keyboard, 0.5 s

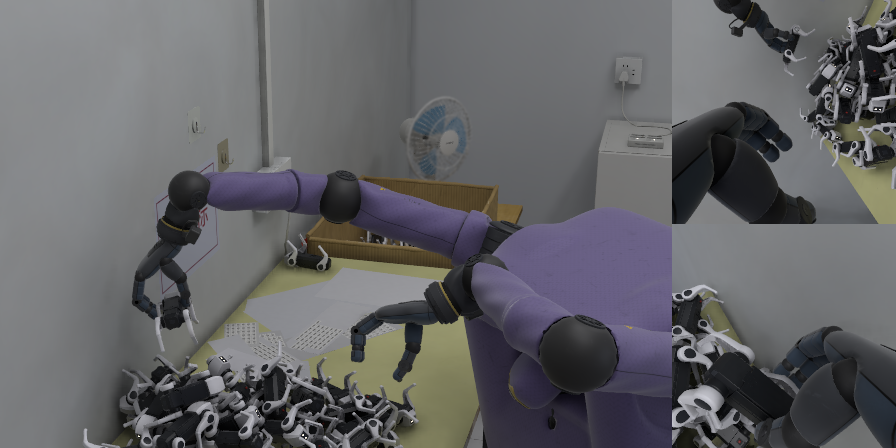R -297 774 1759, 27 96 -1, -96 26 -9, 39, tips 17 10 106, 26 65 107, 7 65 107. L 57 756 1499, -41 84 -34, 88 26 -40, 51, tips 17 -7 106, 26 -74 107, 7 -74 107. Camera 1778, 0 34 94, 100 1 0

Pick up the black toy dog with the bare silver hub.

R> d25 r6 s7 k5 q5 x15 L> a10 r16 w18 i5 e5 j2
